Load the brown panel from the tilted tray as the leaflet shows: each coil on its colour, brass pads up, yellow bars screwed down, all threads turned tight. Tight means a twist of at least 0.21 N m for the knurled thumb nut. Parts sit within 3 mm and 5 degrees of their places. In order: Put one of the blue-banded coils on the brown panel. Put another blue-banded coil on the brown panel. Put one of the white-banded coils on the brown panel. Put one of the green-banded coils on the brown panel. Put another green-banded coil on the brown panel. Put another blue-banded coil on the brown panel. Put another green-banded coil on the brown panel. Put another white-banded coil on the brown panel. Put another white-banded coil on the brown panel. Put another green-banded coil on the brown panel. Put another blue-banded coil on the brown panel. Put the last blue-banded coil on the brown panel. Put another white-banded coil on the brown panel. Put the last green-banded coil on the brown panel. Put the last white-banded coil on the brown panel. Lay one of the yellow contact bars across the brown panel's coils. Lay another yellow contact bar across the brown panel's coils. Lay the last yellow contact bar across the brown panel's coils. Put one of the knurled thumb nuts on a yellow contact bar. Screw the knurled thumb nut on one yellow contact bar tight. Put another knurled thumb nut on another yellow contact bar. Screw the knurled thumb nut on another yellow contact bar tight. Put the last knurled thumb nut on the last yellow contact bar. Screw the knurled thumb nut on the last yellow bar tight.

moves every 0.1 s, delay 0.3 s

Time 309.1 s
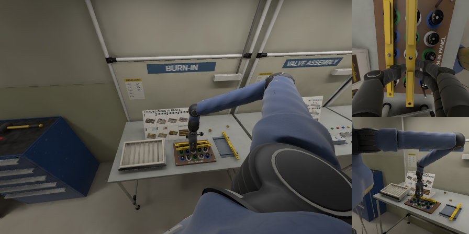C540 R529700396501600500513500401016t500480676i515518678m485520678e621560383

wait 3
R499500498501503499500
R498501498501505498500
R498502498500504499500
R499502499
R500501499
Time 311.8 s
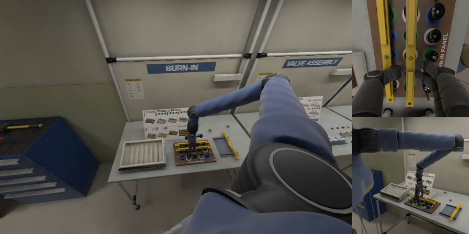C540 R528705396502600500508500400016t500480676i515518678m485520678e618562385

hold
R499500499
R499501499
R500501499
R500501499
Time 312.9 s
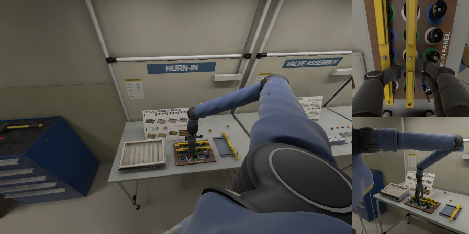C540 R528707396502600500508500400016t500480676i515518678m485519677e618562385

Rt500497500i500503500m500503501
Rt500497500i500504500m500504501
Rm500504501
Rm500504501
R499498498m500503501
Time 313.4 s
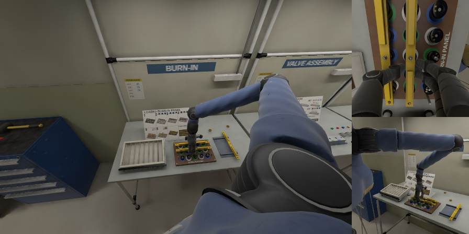C540 R528707396502600500508500400022t500477677i515521678m485521677e618562385

R500489498m500502500
R501479499500501500500i500501500m500501500
R505472500500507500500t500499500m500499500
R513472501500513500500
R523479504500516500500
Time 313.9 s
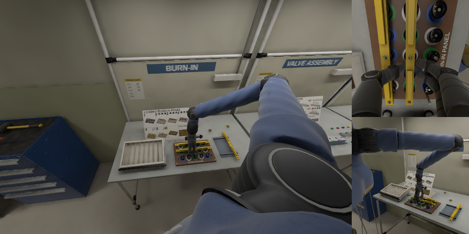C540 R528704396502600500508500400027t500475677i515524678m485525678e620561384

R533489507500518500500
R538496509500518500500e529496477
R539500509500518500500
R538501509500518500500
R538501508500518499500
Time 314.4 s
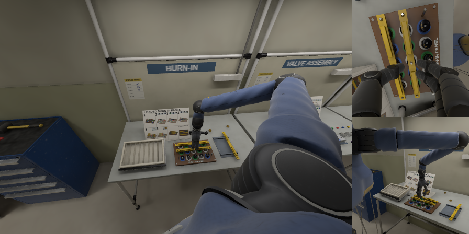C540 R540694399501600500481500402028t500474677i515525678m485524678e634558373

R538500508501519499500
R538501508501519500500
R539501509500518500500
R539501509500518500500
R539501509501518500500
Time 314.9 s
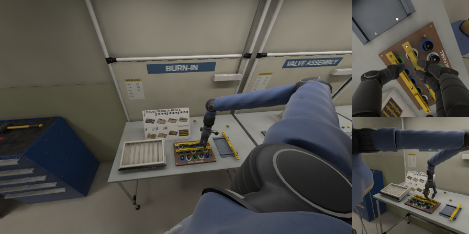C540 R560696405501600500449500414028t500474677i515525678m485524678e647559361

R538501508501518500500
R539500508500518500500
R538500508500518500500
R538501509501518500500
R539501509501518499500
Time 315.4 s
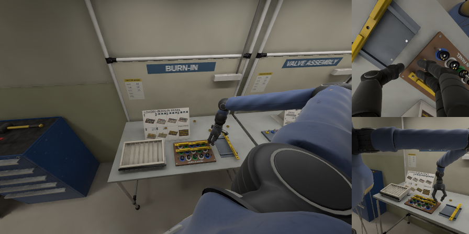C540 R581697411500600499423500436028t500474677i515525678m485524678e656558349

R539501508500518499500e508502486
R538500508500518500500e508504487
R537500508501518500500
R535501508501517500500
R528500506501513500500
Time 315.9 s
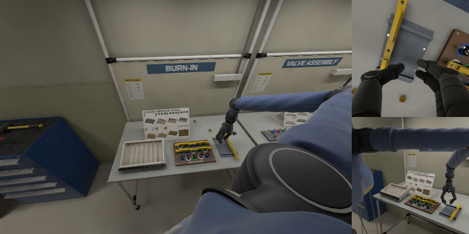C540 R602699416500600499406499465028t500474677i515525678m485524678e661558341

R518499503500509499500
R509500501
R502502500
R500502498501500500500
R499501498
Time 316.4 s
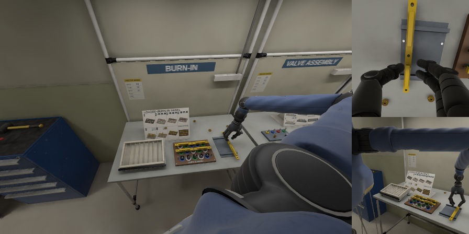C540 R617700420499600499401499489028t500474677i515525678m485524678e663558338

R500500498
hold
R500499499
hold
hold
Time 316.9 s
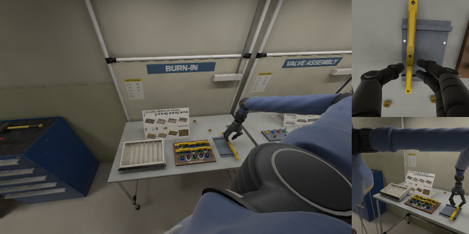C540 R617701420499600500401499489028t500474677i515525678m485524678e663558338

hold
R500510501500499500500
R500521504
R499522503
R500518500
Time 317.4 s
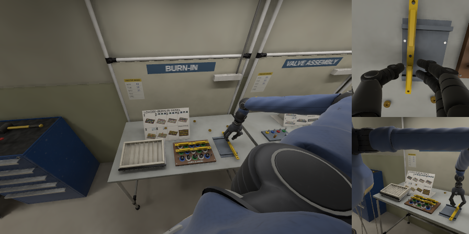C540 R617703421499600500401499489028t500474677i515525678m485524678e662558339

R500512498
R500507498
R500503498
hold
hold
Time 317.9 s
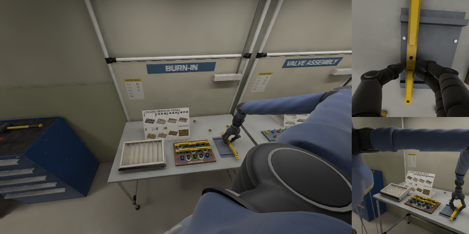C540 R617713422499600500401499489028t500474677i515525678m485524678e659559345

Rt500505500i500496500m500496500
Ri500495500m500495500
Rt500505500i500495500m500495500
Rt500505500i500495500m500495500
Rt500503499i500498499m500498499
Rt500509496i500493497m500493497
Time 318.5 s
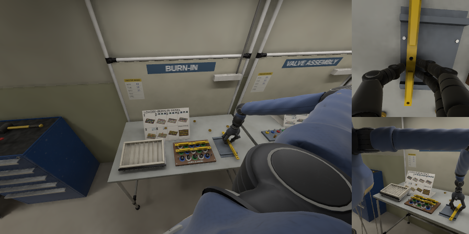C540 R617714422499600500401499489021t500478677i515521678m485521678e658559345

Rt500516493i500488495m500488495
Rt500517492i500487495m500487495
Rt500517493i500487495
hold
Rm500487495
hold
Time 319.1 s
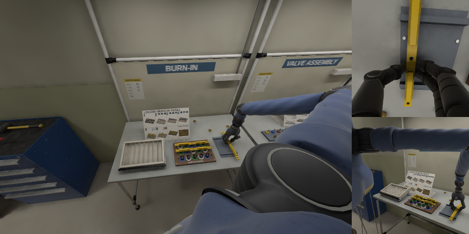C540 R617714422499600500401499489017t500481676i515520678m485520678e658559345

hold
R499488499500499500500
R498477498500498500500
R493470495500493500500e506501490
R486469492500487500500e506502491
R474476488500483500500e501500499
R466485484499482499500e497500504
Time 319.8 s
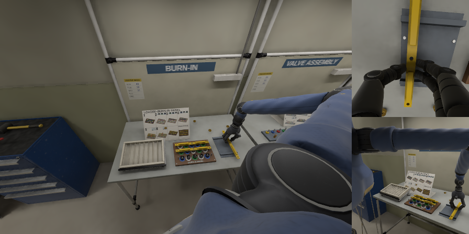C540 R617708421499600500401499486016t500481676i515520678m485519677e661558341

R461490483499481500500
R460493482499481500500
R461495480499482500500
R461494481500482500500
R460494481500481500500
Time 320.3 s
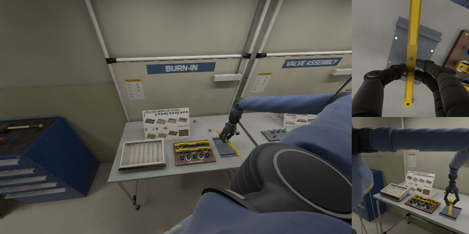C540 R601699415500600500411500455016t500481676i515520678m485519677e661558341

R460494481499481500500
R460495481499482500500
R461495482500482500500
R461494481499482500500
R461494481499481500500
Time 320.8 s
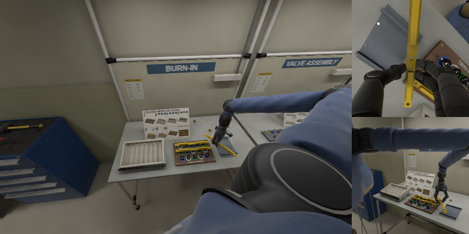C540 R580697405501600500432500427016t500481676i515520678m485519677e656558349

R460494482500481501500
R460494481500482501500
R461494481499482500500
R461495481499481499500
R460495481500481500500e472497528
